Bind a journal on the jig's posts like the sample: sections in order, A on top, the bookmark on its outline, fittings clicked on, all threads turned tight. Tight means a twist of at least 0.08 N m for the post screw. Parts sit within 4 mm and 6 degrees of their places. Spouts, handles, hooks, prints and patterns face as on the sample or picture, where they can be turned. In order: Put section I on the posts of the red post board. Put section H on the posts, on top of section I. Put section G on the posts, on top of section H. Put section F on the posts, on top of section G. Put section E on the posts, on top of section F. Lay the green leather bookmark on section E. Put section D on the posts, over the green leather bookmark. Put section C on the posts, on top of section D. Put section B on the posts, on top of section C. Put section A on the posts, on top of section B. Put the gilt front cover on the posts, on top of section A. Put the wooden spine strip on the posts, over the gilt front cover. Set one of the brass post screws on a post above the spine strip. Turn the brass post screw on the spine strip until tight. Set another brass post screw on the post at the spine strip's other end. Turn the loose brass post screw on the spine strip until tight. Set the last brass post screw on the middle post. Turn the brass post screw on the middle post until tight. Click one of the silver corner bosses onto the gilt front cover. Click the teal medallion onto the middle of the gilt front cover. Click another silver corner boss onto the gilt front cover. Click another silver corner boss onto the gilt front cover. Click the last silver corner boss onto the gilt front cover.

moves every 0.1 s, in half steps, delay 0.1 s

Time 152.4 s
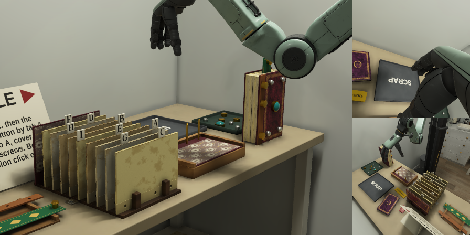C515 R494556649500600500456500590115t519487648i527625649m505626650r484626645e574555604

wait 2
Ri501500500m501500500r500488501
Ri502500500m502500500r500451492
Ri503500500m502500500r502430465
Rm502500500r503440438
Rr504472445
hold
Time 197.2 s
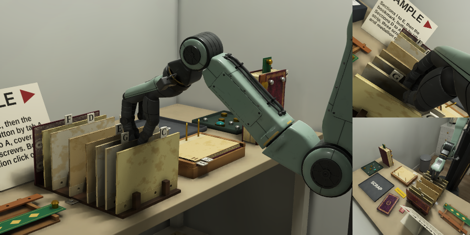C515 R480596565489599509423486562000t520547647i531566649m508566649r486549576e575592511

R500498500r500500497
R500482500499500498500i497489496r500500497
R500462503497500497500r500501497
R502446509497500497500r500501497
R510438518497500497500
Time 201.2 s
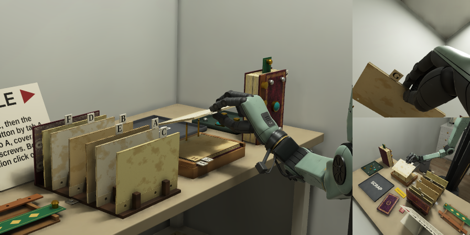C515 R529596625423510563492401506000t520547647i530566650m509566649r486552567e590594510

hold
R502508499503502503500
R503516497507502508500
R503520497508500509500
R502520499508500509500
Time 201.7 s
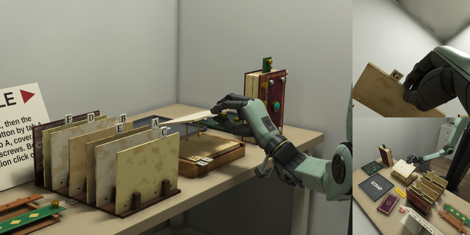C515 R529598625423505564496400503000t520547648i530566650m509566649r486552567e589593513

R502522499508500509500
R502522499507500508500
R502522499505500506500
R502522499505500506500
R502520499
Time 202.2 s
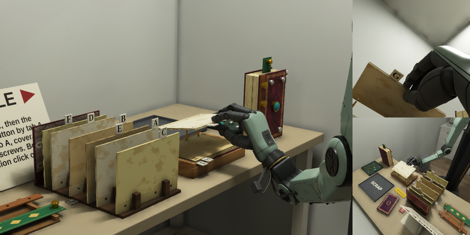C515 R530604624423495564503400497000t520547648i530566650m509566649r486552567e588592521

R500518500501500502500
R500516500501500502500
R500514500
R500510500
hold
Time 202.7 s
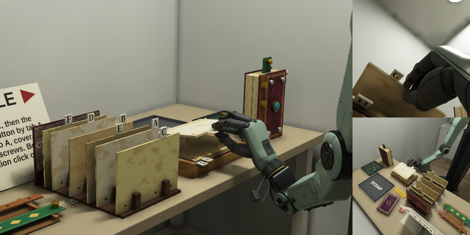C515 R530608624423494564504400496000t520547648i530566650m509566649r486552567e587591524

hold
hold
Rt501510497i499494498m499495498
Rt500499500i500499500m500499500
Ri500501500m500501500
hold
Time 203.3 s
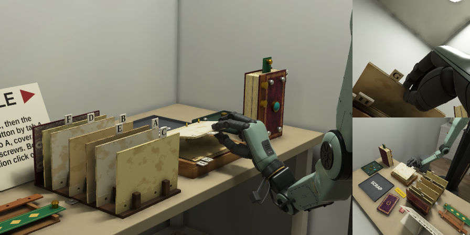C515 R530608624423494564504400496001t519546648i530567650m508566649r486552567e587591525

Rt500500499i500501499m500501499
Ri500501500m500501500
Ri500502500m500502500
Ri500501500m500501500
R500500500499500498500
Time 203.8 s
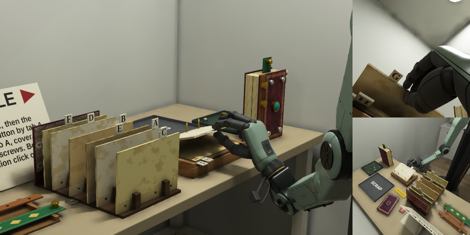C515 R530608624423494564504400496005t519544647i530569650m508569649r486552567e587591525

R498502501495500494500
R498504501492500491500
R497504500492498491500
R498502501491498489500t500500501
R498504501488500489500
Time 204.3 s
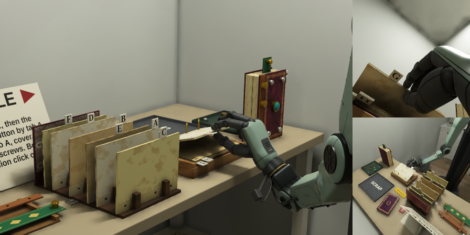C515 R530609624423501563499400500005t519544647i530569650m508569649r486552567e588592521

R498510501488500489500
R498516501487500485500
R502520499487502482500
R506518495487502482500t501500499
R514514488488500486500
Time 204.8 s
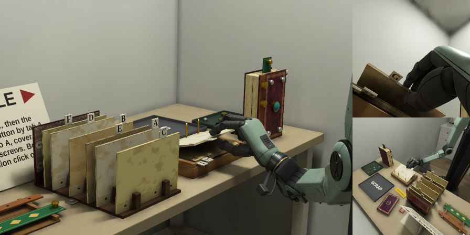C515 R529614625425521562484402513006t519544648i530569650m508569649r486552567e590593512

R520508483493500492500
R518492484493500492500
R509468489488500486500r500500501
R503450492484500482500t499499500i500501500m500501500r500498505
R494448490484500482500t499498501i501501500r500496508
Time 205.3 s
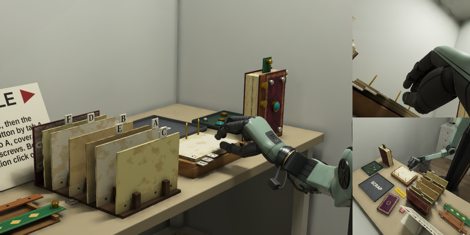C515 R533613621427534560474406522006t520544647i530569650m508569649r486552567e591594504

R478452487486500483500r500497508
R467456483486500483500m500501501r500499507
R463458482487500482500r500500505
R460458481487500482500i500501500
R460462481487500485500
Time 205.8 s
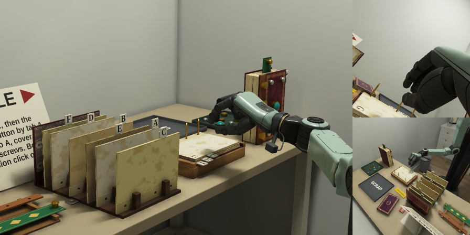C515 R527601617435554553458416534009t519542648i531570650m508570650r486549578e592594495

R460464481488500486500
R457464481487498485500
R457462481487498485500
R457462481487500485500
R457464481486500483500
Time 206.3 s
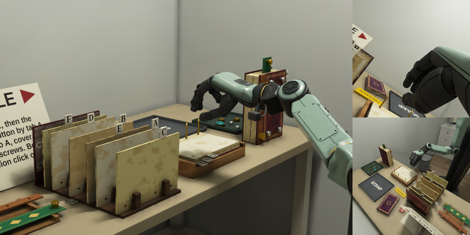C515 R516591612444570545446428544010t519542648i531571650m508571650r486549579e592594497

R452462481486500483500
R438462480483500480500
R421462478482500479500
R407472480483500480500
R396488483484500482500
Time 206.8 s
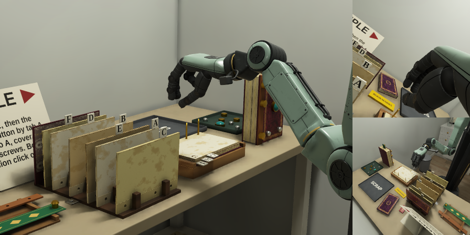C515 R501581605458584534435446553010t519542648i531571650m508571650r486549579e586593511

R392496485486500483500
R390498486487498485500
R392500487488498486500
R390500489488500486500
R389502487487500485500
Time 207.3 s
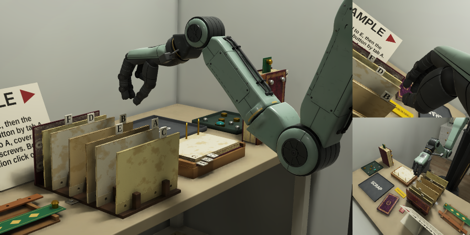C515 R472580601473594522427465559010t519542648i531571650m508571650r486549579e564587527

R392502487487498485500
R395502488488498486500
R402502490490500488500
R430514492492500491500
R465526496
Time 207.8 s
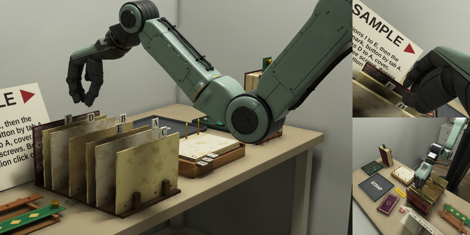C515 R443581597487599510424484563010t519542648i531571650m508571650r486549579e538573536

R490524501500498500500
hold
hold
hold
R498516501
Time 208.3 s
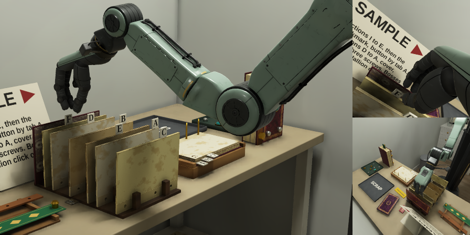C515 R438585596489599509423486562010t519542648i531571650m508571650r486549579e536571536

R497532503
R500540503
R501540502
R502536499
R502528499
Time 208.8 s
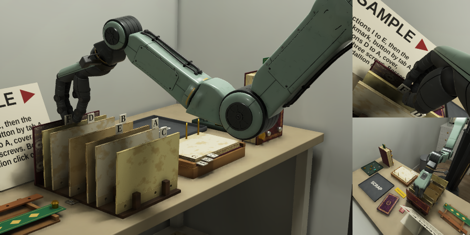C515 R438593597489599509423486562010t519542648i531571650m508571650r486549579e538573535

R500514500
hold
hold
Rt500501500m500498500
Rt500504500i500496500m500495500
Rm500495500
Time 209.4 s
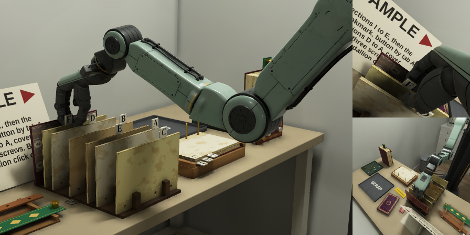C515 R438597597489599509423486562009t519543648i531571650m508569650r486549579e539574534

Rt500504500i500496500m500494499
Rt500499500i500496500m500499499
Ri500496500
Rt500501500i500499500m499499500
Rt501511497i499498499m499495498r500500499
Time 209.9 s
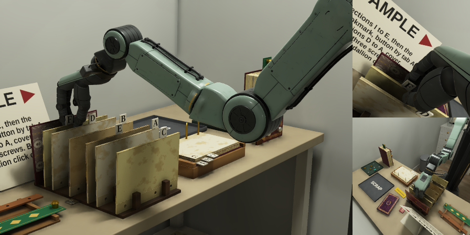C515 R438597597489599509423486562004t519543649i531565650m509566649r486549579e539574534

Rt502521493i498494497m499490496r500500496
Rt503526490i497489495m499488494
Rr500500496
Rm499488494r500500497
R500496500r500500497
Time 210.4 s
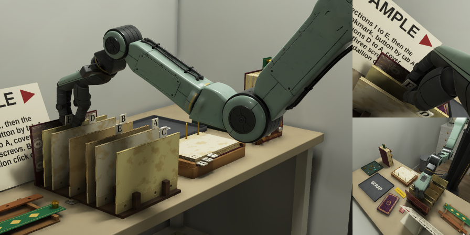C515 R438597596489599509423486562000t519547648i530565649m508565650r486549574e539574534

R500482500499502498500r500501497
R498464501
R500448503497500497500r500501497
R505438509
R518426524r500501497
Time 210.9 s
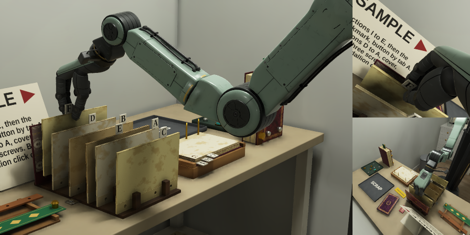C515 R438588597491599508423488563000t519547648i530565649m508565650r486550570e536571536

R532424541
R547434558
R556450568500500500500
R561470577
R563488580
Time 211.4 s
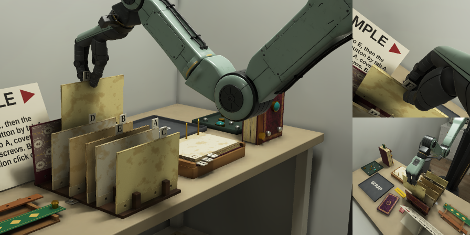C515 R449571611491599508423488563000t519547648i530565649m508565650r486551568e536566545

R566496580
R566496580
R566496580
R568496579501500502500
R573496564507500508500
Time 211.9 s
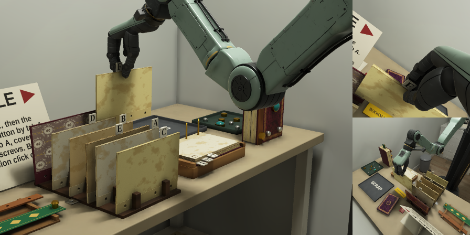C515 R467570633491599508423488563000t519547648i530565649m508565650r486551568e544564557

R576498543512502514500
R572502510517502520500
R564504482521500524500
R561508469522500526500
R558510469523500527500
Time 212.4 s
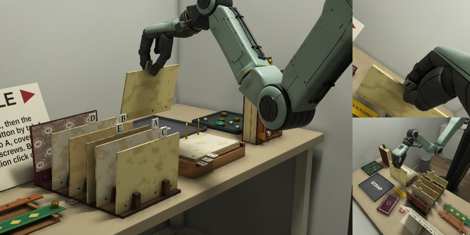C515 R486570639474594522427466560000t519547648i530565649m508565650r486551568e559574554

R556516470522500529500
R556518470521500527500
R556520470522500526500
R553522473523498527500
R550526476521498527500t502523491i499490496m498487494r500501499
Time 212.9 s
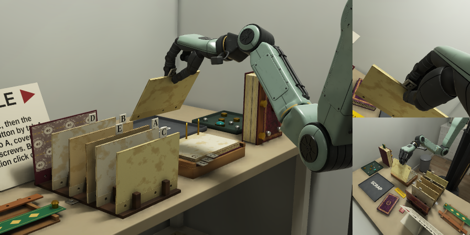C515 R502574631449575542441434547000t519547648i530565649m508565650r486551568e581590526

R547526478519500526500
R541526481518500524500
R535524483515500521500
R532522485516500518500
R529522488514500517500
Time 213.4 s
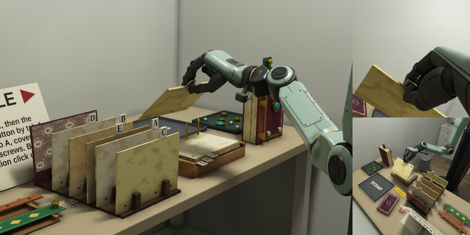C515 R513579627435555553457416535000t519546648i531565649m506564650r486552567e589594509

R528522489514500517500
R526522488514500517500
R528524489513500518500
R528526489513500518500
R526524491516500518500
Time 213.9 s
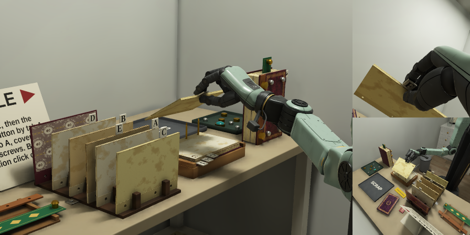C515 R519585624429538558470408525000t519546648i531565649m506564650r486552567e590594504

R526528491517500520500
R529534491518500521500
R526536496517500520500
R518536506513500515500
R508528509508500509500
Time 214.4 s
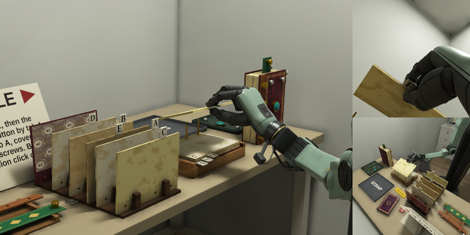C515 R527593622424515563488401510000t519546648i531565649m506564650r486552567e590594504

hold
R498502501
hold
hold
R502508499503500503500
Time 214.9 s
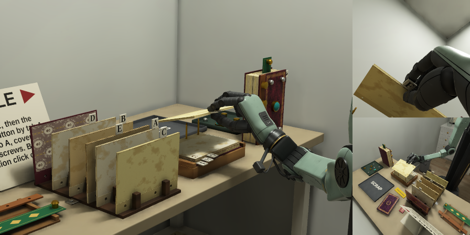C515 R527595623424512563491401508000t519546648i531565649m506564650r486552567e590594508

R503518497507500505500
R502524496508500506500
R500524497508500506500
R502522499510500505500
R503522497508500503500
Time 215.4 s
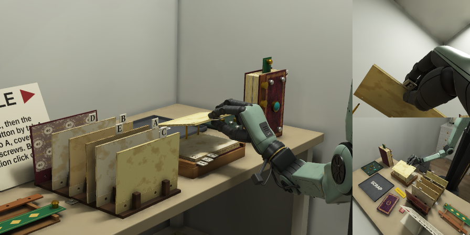C515 R528600623423504564496400501000t519546648i531565649m506564650r486552567e589593512

R502522499505502503500
R500520500503502503500
R500518500501500502500t501523491m501487493
R500516500501498502500
R500516500
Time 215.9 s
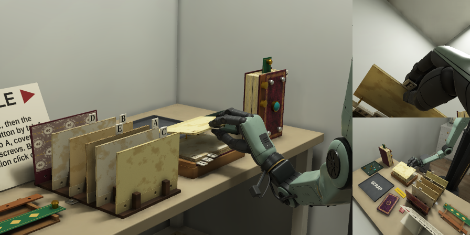C515 R528606622424499565498400497000t519546648i531565649m508564650r486552567e588593517

R500514500
R500508500
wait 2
Rt500518493i498493497m498491495
Rt500506498i499497499m499497498
Rt500499500i500501500m500501500
hold
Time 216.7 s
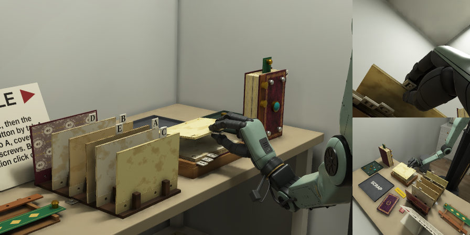C515 R528608622424499564499400497001t520545649i531565649m510565650r486552567e588592519

Ri500501500m500501500
Rt500500499i500501500
Rt500498500i500503500m500503500
Rt500497500m501503500
Rt500497500
Rm500501500
hold
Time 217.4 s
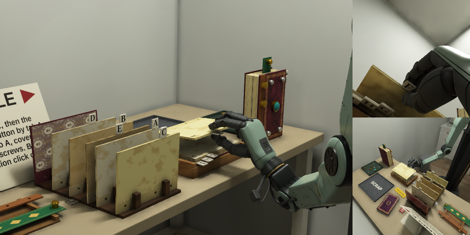C515 R528608622423499564499400497010t519541649i531569650m511569650r486552567e588592519

R500502500496500498500t500501500i500499500
R498504501492500497500
R497506503489498493500
R498506501488498492500
R500510503488500489500t500501500
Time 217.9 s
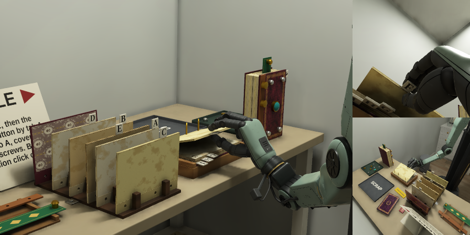C515 R528609623423506563495400503009t519541649i531569650m510569650r486552567e589593516

R500512503487500485500
R500514500486500483500
R503514497486500483500
R511510491490500488500
R518506484493500492500
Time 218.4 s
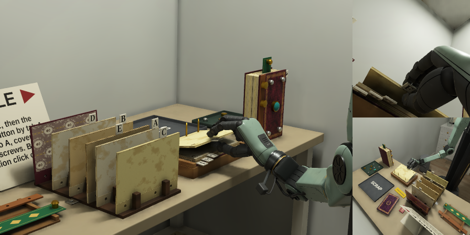C515 R528613623425523561482403515009t519541649i531569650m510569650r486552567e590594510

R520486483492500491500t500501499
R514466485488500486500
R500454487486500480500
R487452488485500479500t500501500
R481450487484500482500
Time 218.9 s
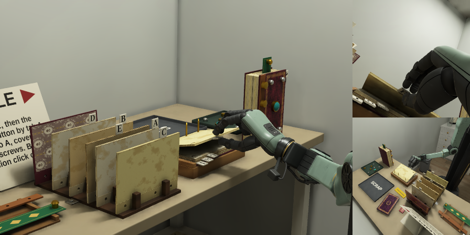C515 R531609619429539558470408525008t519541648i531568650m510569650r486552567e591594499

R475452487486500483500
R469458485487500485500
R462464483487500485500
R460466484487500485500t501503500
R460466484487500485500t501501500i500501500m500501500r500499503
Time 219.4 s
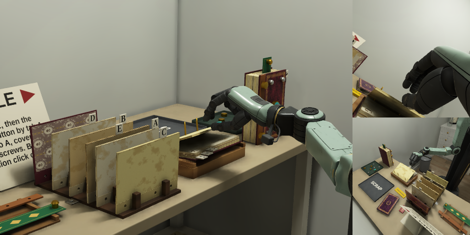C515 R523597614438560551454420538008t519542648i531568650m510569650r486552567e593594494

R460464484487498485500m499502500r500497507
R460464484487498485500t500499500r500497509
R460466484487500485500i500501500m499501500r500498508
R456466480486500483500m499500500r500500505
R448462476484500482500r500500503
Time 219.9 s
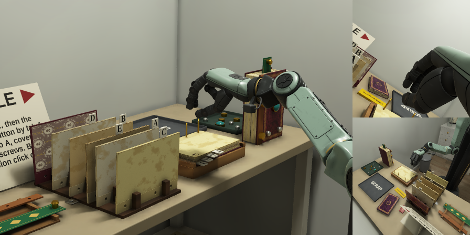C515 R513589610447573543444431546009t520542648i531569650m509571650r486548576e592594498

R444460474483500480500r500500502
R438466464482500479500
R426476450480500477500
R420488440480500477500
R418496436482500476500
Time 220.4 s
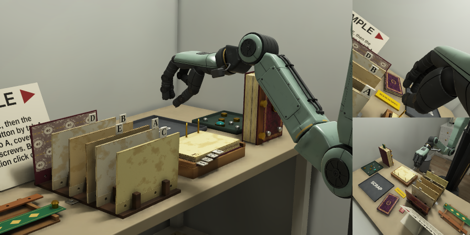C515 R497580600463588530432452556010t520542648i531570650m508571650r486548579e583593512

R420500434483498477500
R420502434482498479500
R421504436482500482500
R425504440484500482500
R447512456488498486500
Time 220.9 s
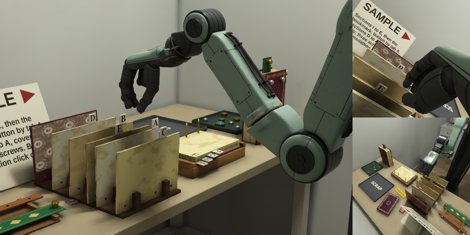C515 R474581579484598513425479563010t520542648i531570650m508571650r486548580e560587521

R473524478493498492500
R493522492
hold
R501502502
hold
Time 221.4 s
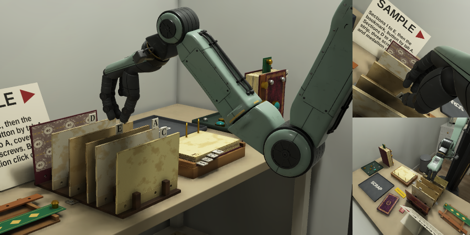C515 R468585574489599509423486563010t520542648i531570650m508571650r486548580e558587521

hold
hold
R501516502
R501534502
R500542500
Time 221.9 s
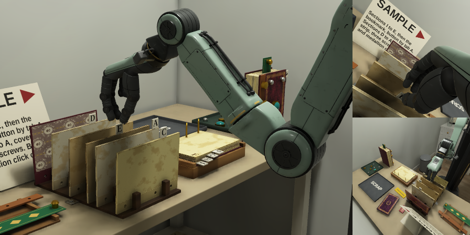C515 R468586575489599509423486563010t520542648i531570650m508571650r486548580e559587520

R500540500
R500536500
R500528500
R502516499
hold
